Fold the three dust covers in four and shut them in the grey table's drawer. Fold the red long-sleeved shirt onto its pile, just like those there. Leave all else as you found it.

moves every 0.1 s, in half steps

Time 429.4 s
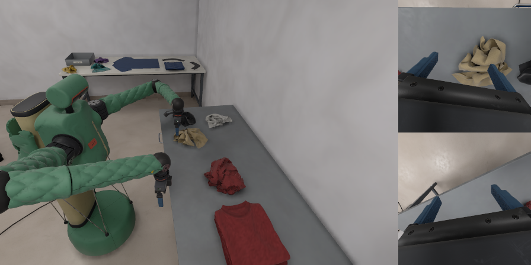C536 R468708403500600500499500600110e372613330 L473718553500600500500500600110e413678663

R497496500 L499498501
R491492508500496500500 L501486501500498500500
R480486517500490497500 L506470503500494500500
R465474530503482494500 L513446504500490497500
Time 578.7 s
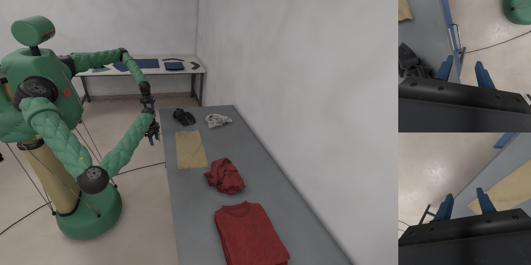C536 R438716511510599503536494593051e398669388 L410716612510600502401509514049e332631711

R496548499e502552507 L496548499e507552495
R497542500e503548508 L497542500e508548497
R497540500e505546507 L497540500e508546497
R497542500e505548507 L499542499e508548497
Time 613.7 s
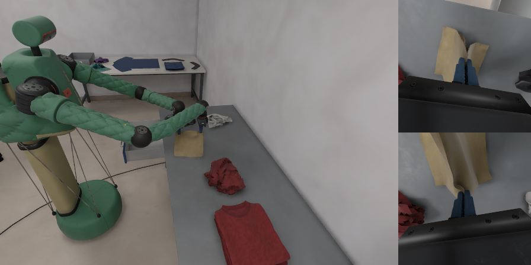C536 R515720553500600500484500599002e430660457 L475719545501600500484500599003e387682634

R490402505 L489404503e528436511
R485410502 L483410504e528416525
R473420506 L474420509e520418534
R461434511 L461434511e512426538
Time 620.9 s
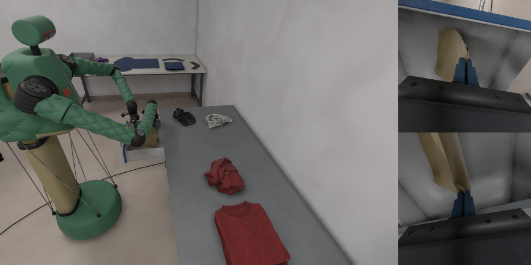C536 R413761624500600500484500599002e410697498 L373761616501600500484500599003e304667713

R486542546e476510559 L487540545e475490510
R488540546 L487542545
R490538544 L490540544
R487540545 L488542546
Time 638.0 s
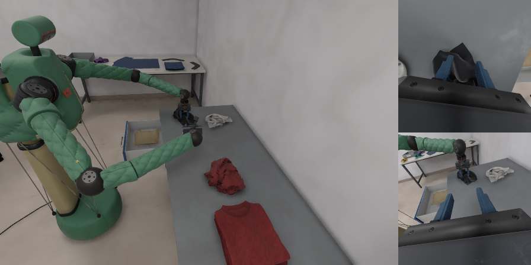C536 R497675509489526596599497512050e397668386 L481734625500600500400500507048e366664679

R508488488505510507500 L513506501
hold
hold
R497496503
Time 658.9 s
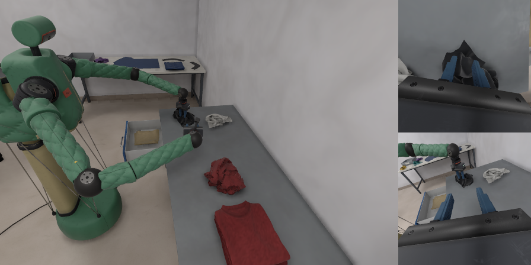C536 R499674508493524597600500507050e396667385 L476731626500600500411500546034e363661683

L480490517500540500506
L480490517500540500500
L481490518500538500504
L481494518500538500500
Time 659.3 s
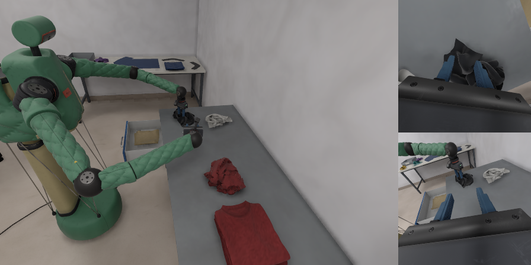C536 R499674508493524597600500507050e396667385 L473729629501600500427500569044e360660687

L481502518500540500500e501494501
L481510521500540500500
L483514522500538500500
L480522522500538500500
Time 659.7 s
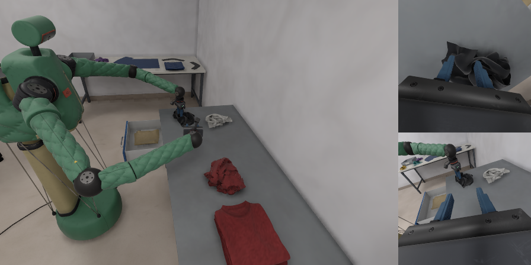C536 R499674508493524597600500507050e396667385 L470732633500600500449500586044e357658690

L481522521500538500500
L484518518500532500500
L488516513500522500500
L492534506500512500500
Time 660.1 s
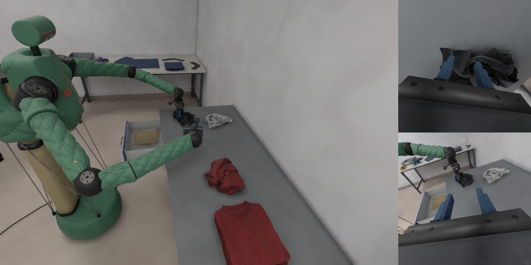C536 R499674508493524597600500507050e396667385 L467737636500600500468500595044e354659692

L496556502
L497566500e517530475
L497560503
L497546503
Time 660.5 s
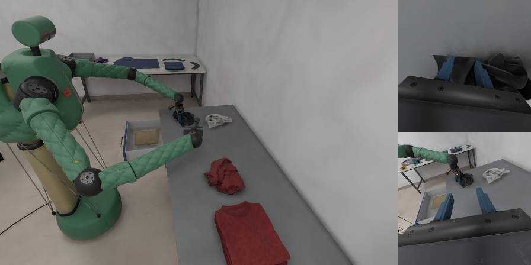C536 R499674508493524597600500507050e396667385 L467750636500600500468500595044e355664690

L497532500
L499514501
R496496502
hold
hold
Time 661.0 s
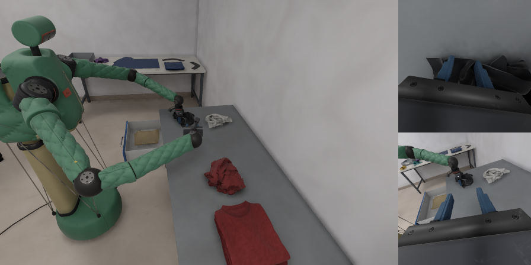C536 R499674508493524597600500507050e396667385 L467753636500600500468500595044e355666689

L497498500
hold
hold
L499498501
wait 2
L497498500
hold
L497498500500500500460
L499498501500500500460
L499498501500500500460
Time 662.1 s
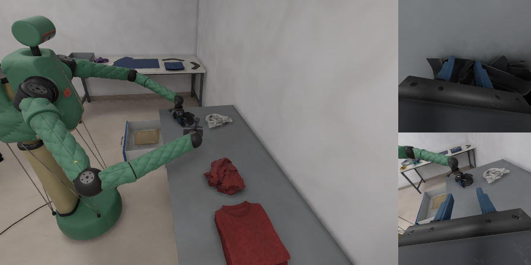C536 R499674508493524597600500507050e396667385 L467753636500600500468500595032e355666688

L499496501500500500468
L497496500
hold
hold
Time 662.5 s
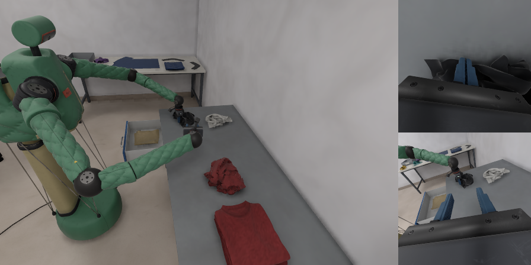C536 R499674508493524597600500507050e396667385 L467753636500600500468500595002e355666688

hold
L497492500
L499482499
L500466497
L500450494
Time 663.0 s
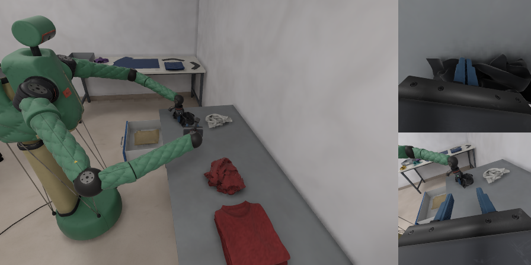C536 R499674508493524597600500507050e396667385 L467750636500600500468500595002e355665689

L500440494
L500440494e518478495
L498448493
L498458496
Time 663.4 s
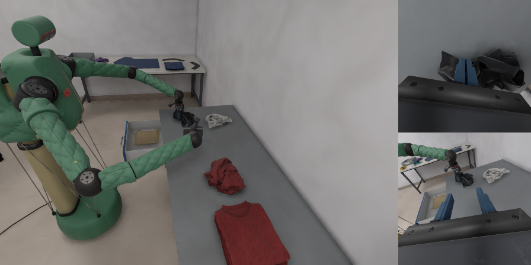C536 R499674508493524597600500507050e396667385 L468739634500600500468500595002e355660690

L499472499
hold
hold
hold
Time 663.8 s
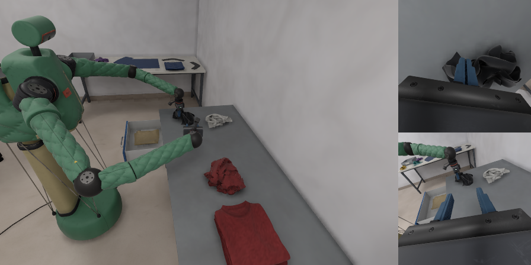C536 R499674508493524597600500507050e396667385 L468736634500600500468500595002e355659691

L499480499
L501458496
L505432494
L508416491e525470490
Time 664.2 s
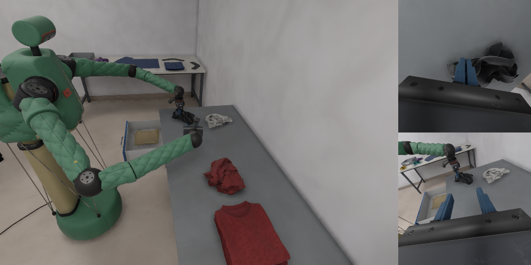C536 R499674508493524597600500507050e396667385 L468729633500600500468500595002e356657691

L509406490e529464488
L509406490e526466489
L508410491e525470487
L509408490e527470484
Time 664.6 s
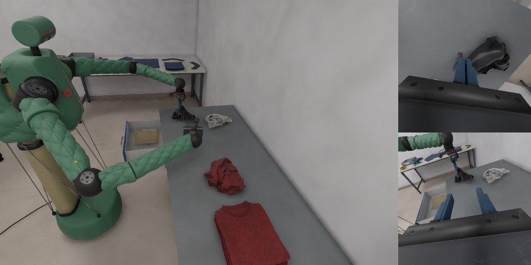C536 R499674508493524597600500507050e396667385 L471710630500600500468500595002e359649691

L509410484e530470481
L510410482e531470480
L510412477e534470477
L513414474e538468472
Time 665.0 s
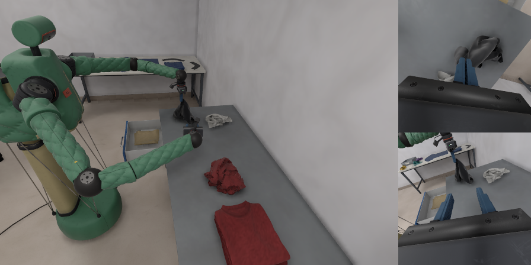C536 R499674508493524597600500507050e396667385 L473693627500600500468500595002e362641690

L514418467500500497500
L515420465501500496500
L516420461503500494500
L516422458500500494500
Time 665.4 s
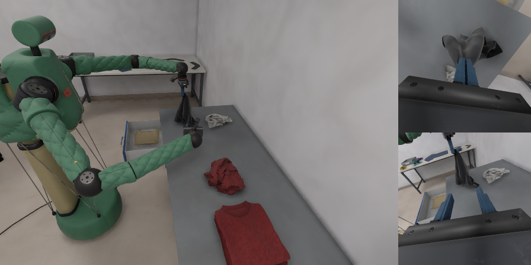C536 R499674508493524597600500507050e396667385 L477677619503600501468500595002e368635686

L517424454500500494500
L517424451500500494500e542468459
L518422449503500494500
L517422451503500494500
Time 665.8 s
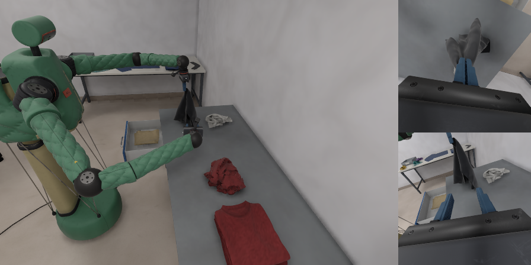C536 R499674508493524597600500507050e396667385 L481662609506600501468501595002e374627680

L518424449
L517426451500500494500
L519424452501500493500
L516424452501500493500e537464450
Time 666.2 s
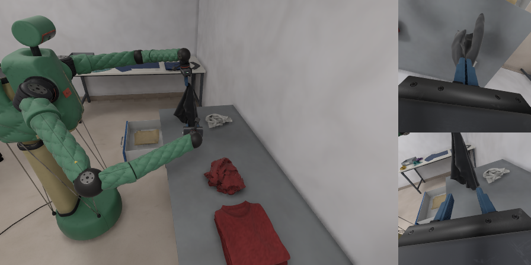C536 R499674508493524597600500507050e396667385 L485647599510599502468501595002e381621673

Re514506518 L517422451501500493500e541458445
L517424451e537462444
L517422448501500496500
L516430452501500496500
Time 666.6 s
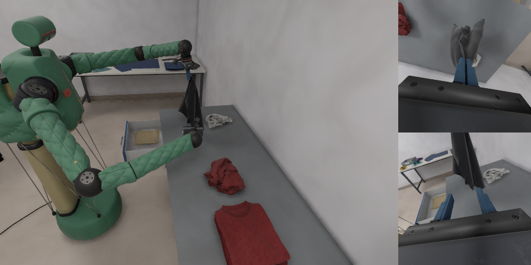C536 R499674508493524597600500507050e396667385 L489632588513599503468501595002e387611664

L519424452501500493500
L518422449501500493500
L517424451501500493500
L516426452e527454433
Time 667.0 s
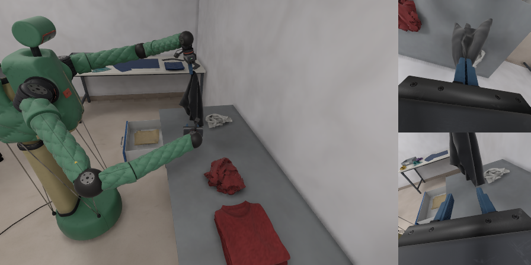C536 R499674508493524597600500507050e396667385 L494617578517598504468502595002e392603653

L512438462501500496500e524462441
L508454473501500496500
L502478486
L499490499
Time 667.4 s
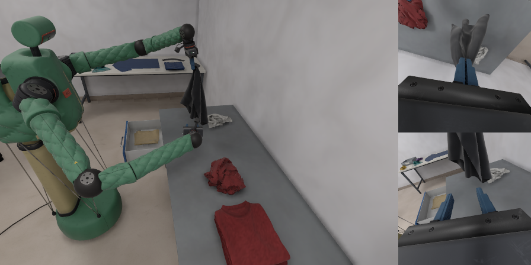C536 R499674508493524597600500507050e396667385 L496608571519598505468502595002e394596647

hold
hold
L496496499
hold
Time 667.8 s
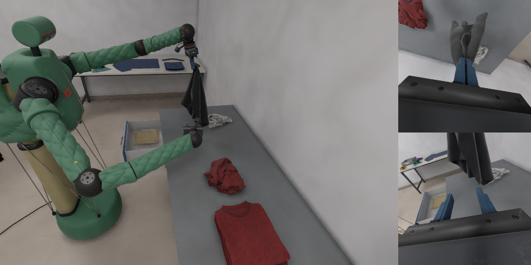C536 R499674508493524597600500507050e396667385 L496608572519598504468502595002e394596647

L496494499
L494494500
hold
hold
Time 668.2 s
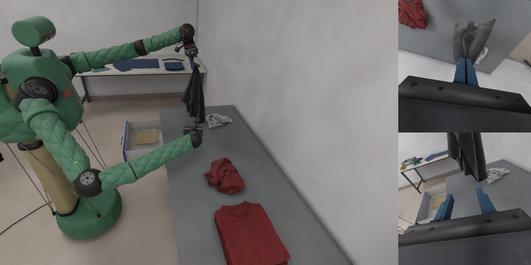C536 R499674508493524597600500507050e396667385 L496607571519598505468502595002e394596646

hold
hold
hold
hold
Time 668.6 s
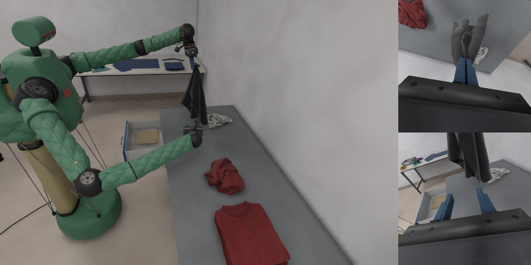C536 R499674508493524597600500507050e396667385 L496607571519598504468502595002e394596646

hold
hold
hold
hold
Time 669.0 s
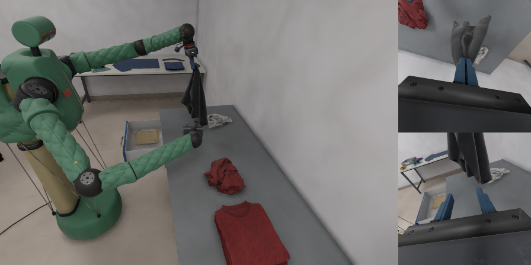C536 R499674508493524597600500507050e396667385 L496607571519598505468502595002e394596646

hold
hold
hold
hold
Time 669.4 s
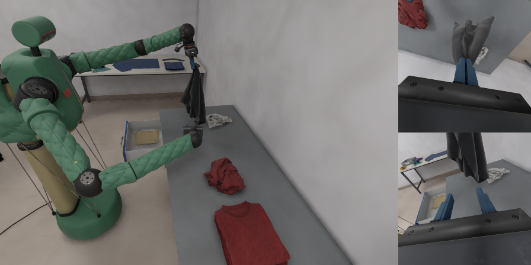C536 R499674508493524597600500507050e396667385 L496607571519598505468502595002e394596646

hold
hold
hold
hold
